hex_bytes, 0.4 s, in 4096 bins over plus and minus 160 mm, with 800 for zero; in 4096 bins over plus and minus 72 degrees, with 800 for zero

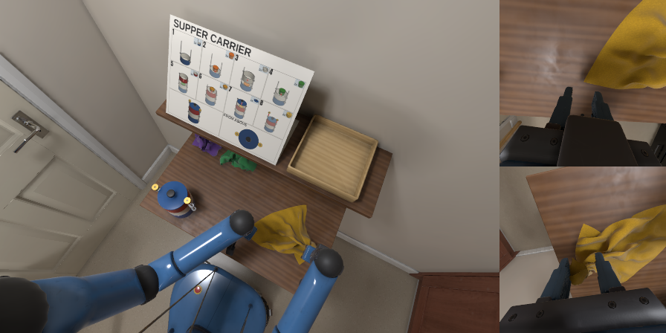R 240 926 50, 6 99 12, -89 0 46, 41. L -10 959 150, 0 100 6, 80 3 -59, 35. Base. Camera 1037, 2 92 40, 100 -2 0

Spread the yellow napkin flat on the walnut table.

80080080080080080090184386F8AF8007D4651AAA800800800
